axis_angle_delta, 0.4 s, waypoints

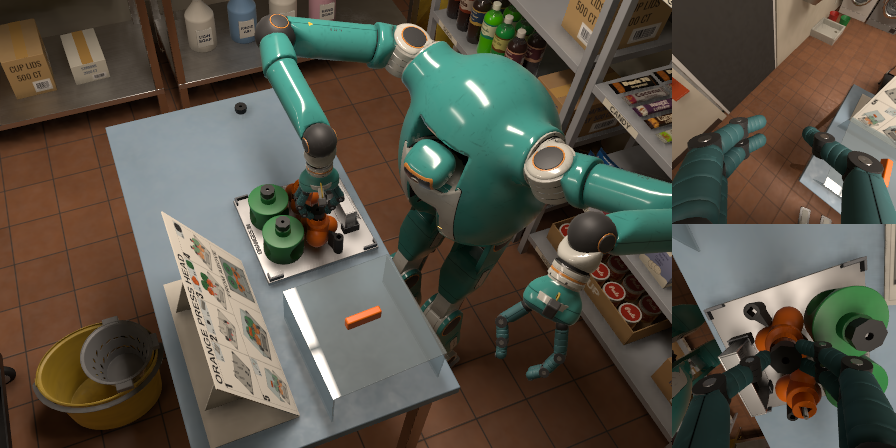R 384 -101 126, -1 0 -100, 89 -46 0, 26, tips 0 -22 145, 12 20 146, -12 23 146. L 425 503 379, 65 20 -74, 31 -95 1, 39, tips 0 29 146, 12 -27 147, -12 -27 147. Base. Camera 984 696 1376, -39 -47 -79, -80 60 3

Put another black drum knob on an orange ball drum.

right position: 0.0 0.0 -0.3; rotation: -0.02 -0.01 -1.00 1.3; gripper: 1.0; thumb: 0.0 1.5 -0.6; index: 0.0 -1.0 -0.3; middle: 0.0 -1.3 -0.4
left position: 0.0 0.0 0.0; gripper: 4.0; thumb: 0.0 0.0 0.0; index: 0.0 0.0 0.0; middle: 0.0 0.0 0.0
base: 0.0 0.0 0.0
